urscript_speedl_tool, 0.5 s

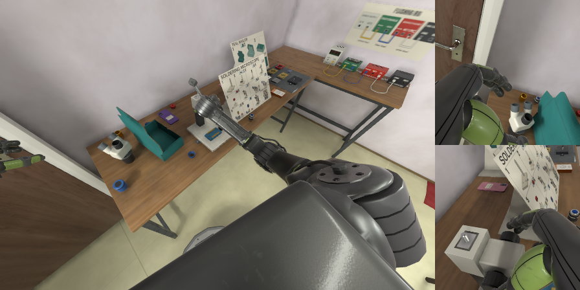R -66 473 611, -47 73 49, 72 0 69, 96, tips 14 -11 123, 23 104 124, 6 106 125, -10 42 58, -22 41 52. L -447 278 187, 30 57 76, 93 0 -37, 68, tips 15 -5 125, 24 -88 126, 6 -88 125, -10 -40 65, -21 -39 59. Base. Head -29 53. Camera 665, 0 80 60, 100 0 0

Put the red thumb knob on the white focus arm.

speedl(in_tool([0.043, 0.000, -0.107, 0.00, 0.00, 0.00]), a=5) # right
rq_move(0) # right
set_thumb([0.000, 0.002, 0.002]) # right
set_index([0.000, -0.001, 0.002]) # right
set_middle([0.002, -0.005, 0.000]) # right
set_ring([0.000, -0.005, 0.012]) # right
set_little([0.000, -0.001, 0.006]) # right
speedl(in_tool([0.000, 0.000, 0.000, 0.00, 0.00, 0.00]), a=5) # left
rq_move(76) # left
set_thumb([0.000, 0.000, 0.000]) # left
set_index([0.000, 0.000, 0.000]) # left
set_middle([0.000, 0.000, 0.000]) # left
set_ring([0.000, 0.000, 0.000]) # left
set_little([0.000, 0.000, 0.000]) # left
set_base([0.000, 0.000, 0.000])
set_head([0.00, 0.00])
